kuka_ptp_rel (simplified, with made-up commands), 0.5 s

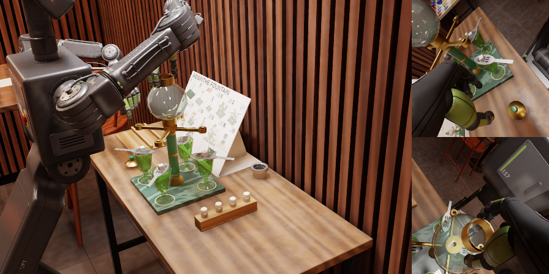R joints 115 -5 -101 66 144 -115 -130, 366 40 394, 1 -1 -100, -91 -41 0, 68, tips 15 5 124, 23 88 126, 6 88 125, -10 40 66, -22 39 60. L joints 90 89 -100 125 117 -62 -64, 299 277 214, 0 0 -100, 0 100 0, 30, tips 15 -16 125, 15 -78 126, 7 -44 74, -10 -40 66, -21 -39 60. Torso joints 441. Base. Camera -186 -1270 858, 42 80 -43, 87 -49 -7

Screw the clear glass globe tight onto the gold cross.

R: PTP_REL {A1 -0.04, A2 0.04, A3 0.11, A4 0.21, A5 0.01, A6 0.10, A7 0.19}
R: GRIP(59.1)
R: SET_thumb({thumb_x 0.0, thumb_y 4.9, thumb_z 0.0})
R: SET_index({index_x 0.0, index_y -4.2, index_z 0.0})
R: SET_middle({middle_x 0.1, middle_y -5.0, middle_z -0.2})
L: PTP_REL {A1 0.00, A2 -0.07, A3 0.00, A4 -0.03, A5 -0.01, A6 0.01, A7 0.04}
